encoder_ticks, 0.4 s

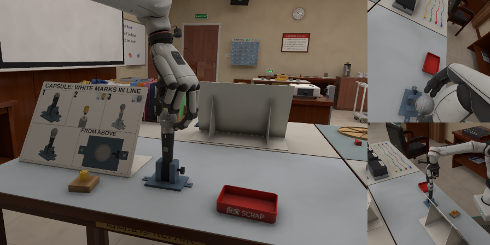R joints -4 13 82 -50 103 62, 615 -2 204, 1 34 -94, 2 -94 -34, 58, tips 22 27 177, 33 106 178, 9 106 178, -14 57 94, -30 56 84. Torso joints 344. Camera 40 -477 364, 78 58 -23, 60 -80 3
2004,2196,2978,1483,3225,2755,58,22,27,177,33,106,178,9,106,178,-14,57,94,-30,56,84,344

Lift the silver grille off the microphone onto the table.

1997,2259,2895,1423,3447,3106,58,22,27,177,33,106,178,9,107,178,-14,57,94,-30,56,84,344
